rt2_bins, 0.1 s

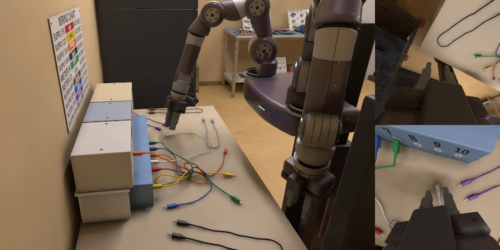R 425 -242 855, 29 13 -95, 42 -91 0, 30. L 200 445 956, -10 -18 -98, 41 -90 12, 32. Base. Camera 551 933 1415, -15 -89 -43, -99 16 1

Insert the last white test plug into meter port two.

0 128 129 121 128 128 128 174 128 128 128 128 128 128 169 128 128 128
